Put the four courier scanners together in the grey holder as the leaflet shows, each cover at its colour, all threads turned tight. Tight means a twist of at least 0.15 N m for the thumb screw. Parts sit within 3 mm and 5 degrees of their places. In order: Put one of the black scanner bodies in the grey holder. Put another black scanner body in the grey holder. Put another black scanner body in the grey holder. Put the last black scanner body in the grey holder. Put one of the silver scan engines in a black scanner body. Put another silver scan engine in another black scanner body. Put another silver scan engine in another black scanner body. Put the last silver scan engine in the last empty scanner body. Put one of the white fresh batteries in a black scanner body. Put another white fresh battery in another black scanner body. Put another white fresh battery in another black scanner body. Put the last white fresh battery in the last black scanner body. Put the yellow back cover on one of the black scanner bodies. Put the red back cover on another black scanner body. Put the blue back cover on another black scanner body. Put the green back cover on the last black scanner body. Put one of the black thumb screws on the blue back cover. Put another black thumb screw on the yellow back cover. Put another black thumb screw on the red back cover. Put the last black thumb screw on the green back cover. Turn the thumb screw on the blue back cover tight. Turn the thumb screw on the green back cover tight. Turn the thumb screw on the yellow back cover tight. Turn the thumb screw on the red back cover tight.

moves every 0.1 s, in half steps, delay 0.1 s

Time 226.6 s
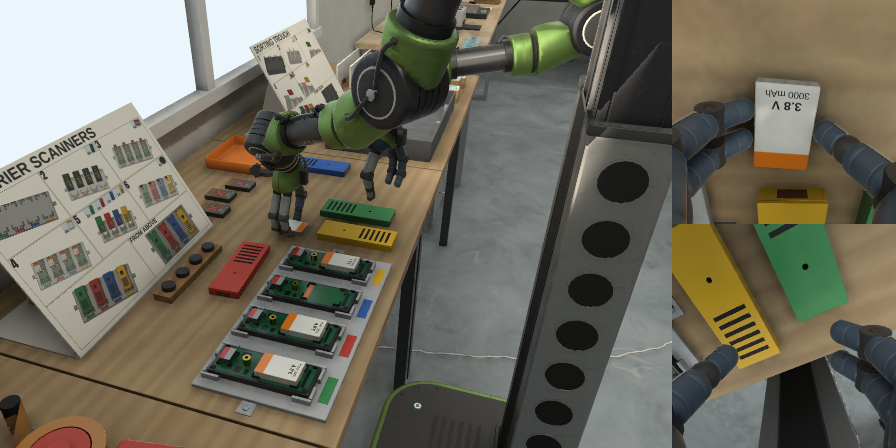C531 R524630505500600500562500578065t500458646i512540647m488541647e618552514 L476652505500600500539500592039t500528646i512473646m488472646e521556434

Lt500495499i500503500m500503500
Lt500493498i500504499m500504499
hold
L501494498t500494498i500506499m500505499
L503482499t500494499
L502468496500504500500
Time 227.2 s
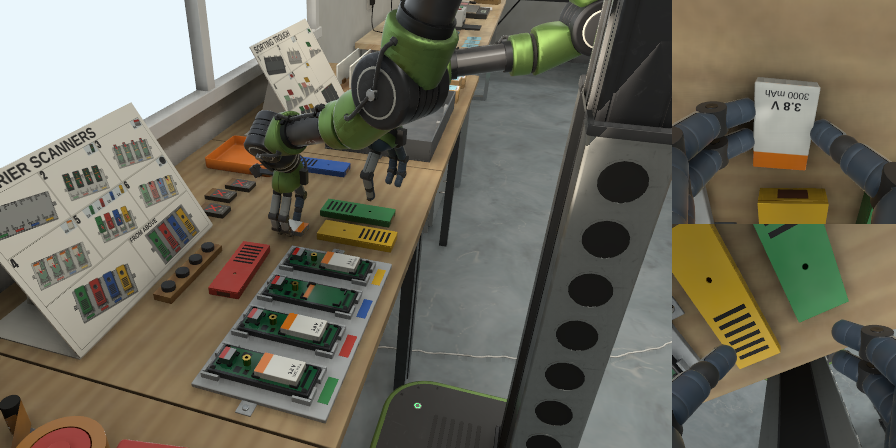C531 R524630505500600500562500578066t500458646i512540647m488541647e618552514 L476652505500600500539500592036t500526645i512473646m488473646e522556433

L502450486504524502500
L504438473506548505500
L509442453505574509500
L515456441504592511500
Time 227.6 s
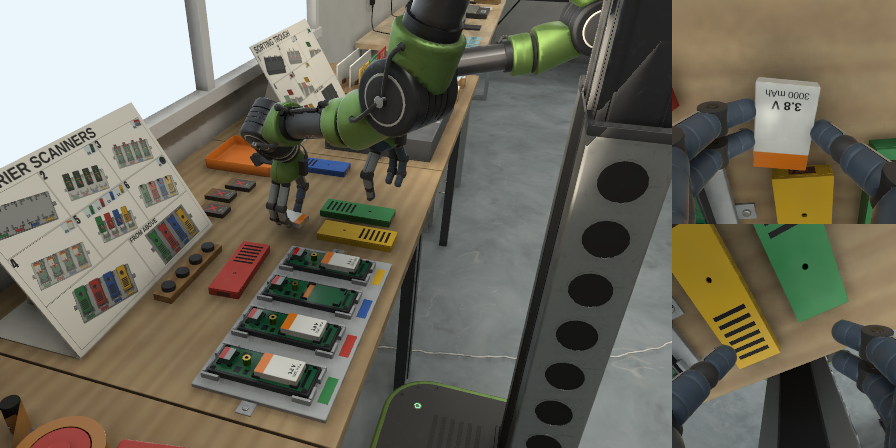C531 R524630505500600500562500578066t500458646i512540647m488541647e618552514 L476645503498600502551499586036t500527645i512473647m488473646e524558430

L518474431503602512500
L518486429502606514500
L521494428499606517500
L524496427498604519500
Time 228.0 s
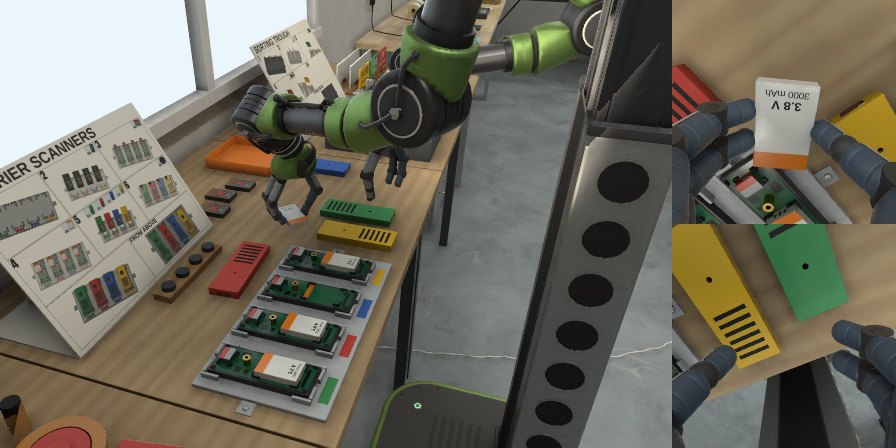C531 R524630505500600500562500578066t500458646i512540647m488541647e618552514 L478638490492599508594505534036t500527645i512473647m488473646e529559423

L525498425495604520500
R501500498 L525498425495602520500
R490510489502492501500 L525500425492602521500
R477524478502482501500 L526500426489600519500
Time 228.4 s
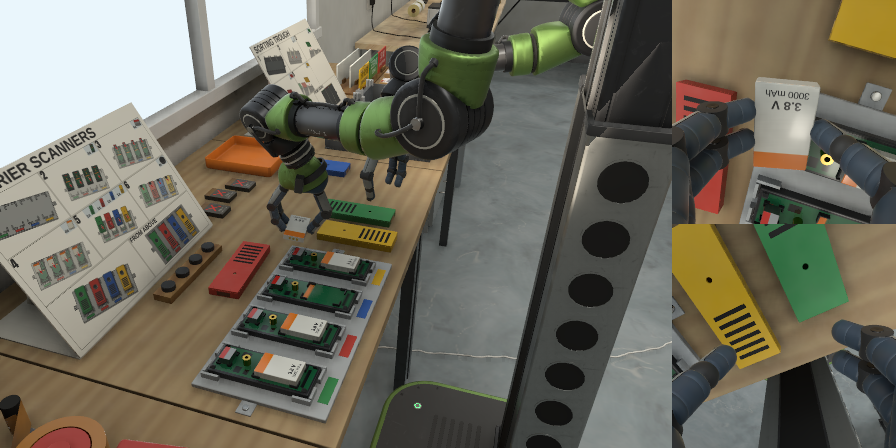C531 R524630505500600500562500578066t500458646i512540647m488541647e618552514 L482638478487598513596516478036t500527645i512474647m488473646e535560419

R459542465500468500500 L526500426485600517500
R449554458500460500500 L525500425482600514500
R449554458500460500500 L525502424478600509500
R457546464500466500500 L527502424477598507500
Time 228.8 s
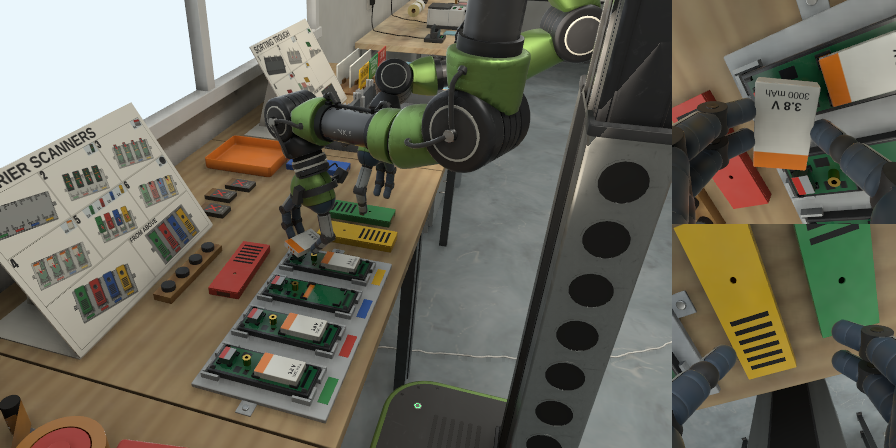C531 R516638499500600500545500589066t500458646i512541647m488541647e604557518 L487638463486598515556521420036t500527645i512474647m488473646e546561408

R472528475498476499500 L530508423476598504500
R486512487497486501500 L529516425478596500500
R496502494 L527524433479586497500
L525526443481570493500
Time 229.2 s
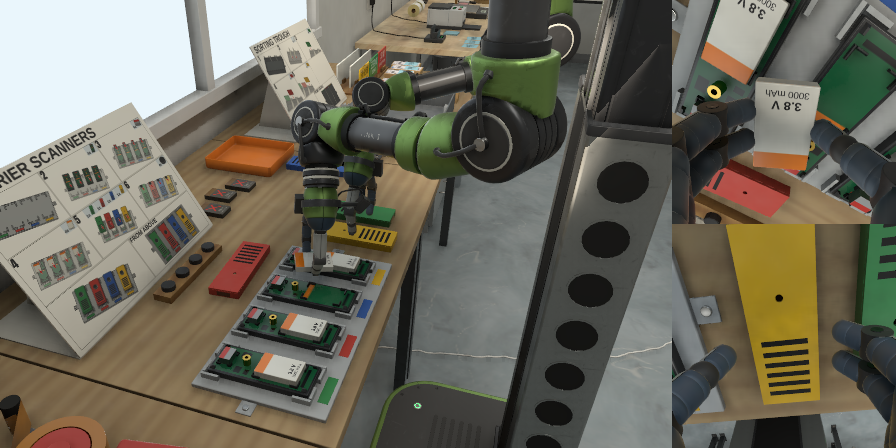C531 R511643495500600500532500595066t500458646i512541647m488541647e598559518 L491640451491599510505510401036t500527645i512474647m488473646e551560402

L517520459484550492500
R502500501 L511512472487530489500
L504506487492514494500
hold
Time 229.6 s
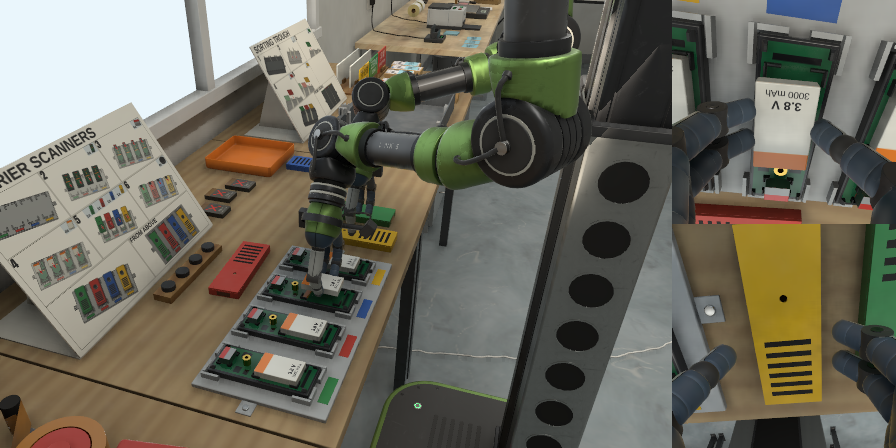C531 R511643495500600500532500595066t500458646i512541647m488541647e598559518 L495644442499600501469500405036t500527645i512474647m488473646e555559398

hold
L502498501500500500500
hold
R500502500
R500514500 L502502501501500498500
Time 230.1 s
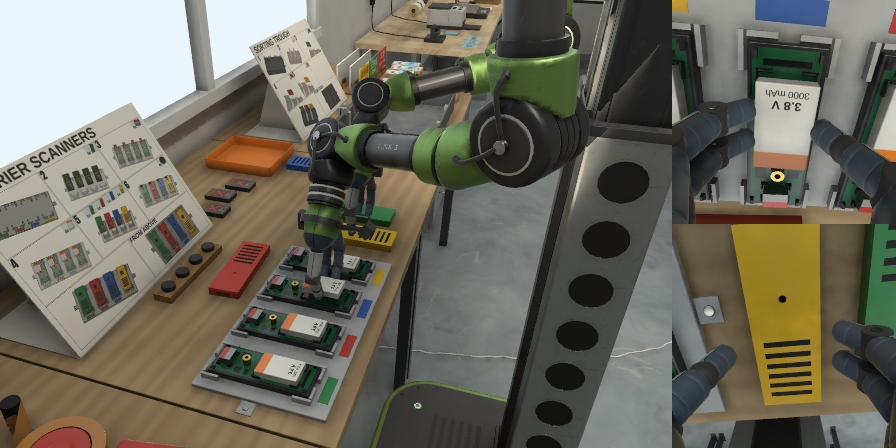C531 R511643495500600500532500595066t500458646i512541647m488541647e598559518 L495644442500600500468500405036t500527645i512474647m488473646e554559398

R501528503503500499500 L502506501504500497500
R501540503 L502510501
R502542501 L501514498
R500532500 L501514498
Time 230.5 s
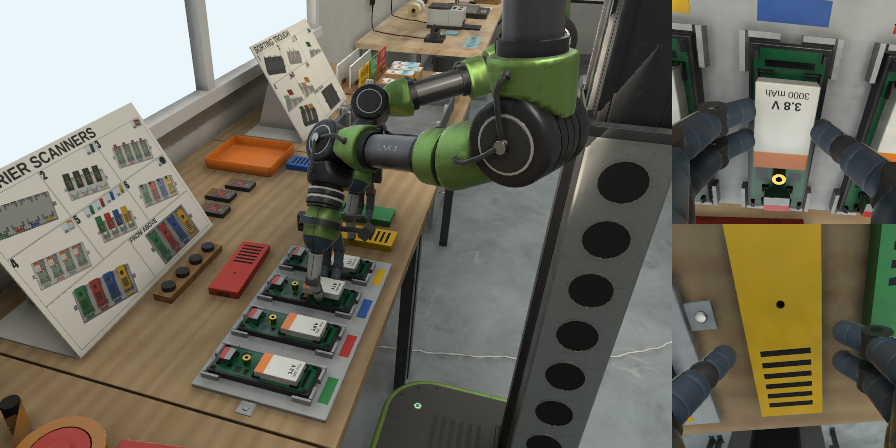C531 R511649495500600501532499595066t500458646i512541647m488541647e595559518 L495645442501600501468501405036t500527645i512474647m488473646e554559399

R502518501 L501510498
L502506501
R503502499
hold
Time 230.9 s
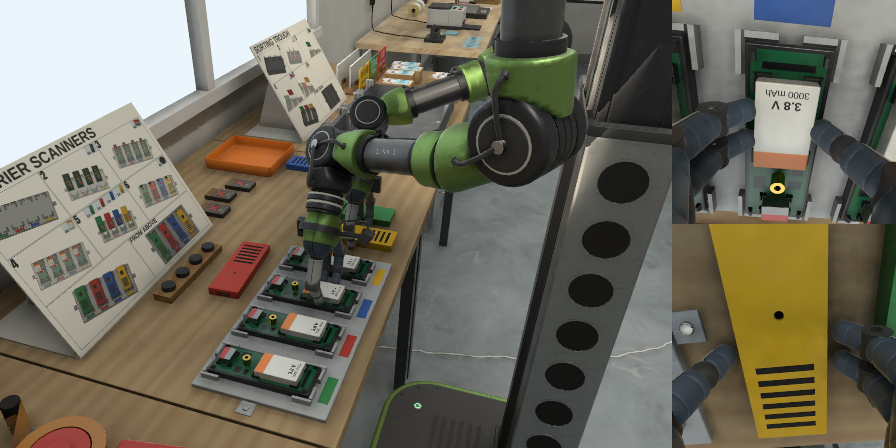C531 R511652495500600501532499595066t500458646i512541647m488541647e594559518 L495647442501600501468501405036t500527645i512474647m488473646e554559399

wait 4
L502500501
hold
hold
Rt500505500i500495500m500495500 L502502501t500497499i500503499m500502499
Lt500501500i500501500m500500501
Rt500505500i500495500m500495500 Lt500502500i500498500m500498500
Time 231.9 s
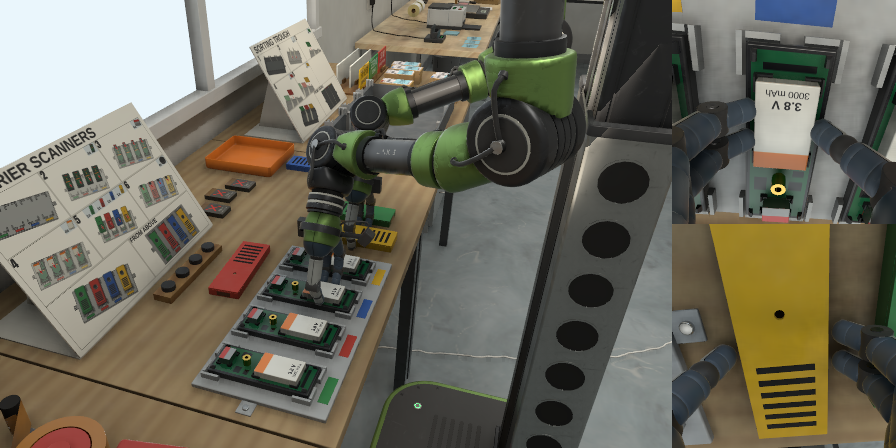C531 R511652495500600501532499595062t500460646i512539647m488539647e594559518 L495647442501600501468501405036t500527645i512473647m488473646e554559399

Ri500498499m500498499 Lt500503500i500497500m500497500
Rt500505499i500496499m500496499 Lt500503500i500496500m500496500
Rt500509498i500493499m500494499 Lt500506500i500493500m500494500
Rt500509498m500493499 Li500492500
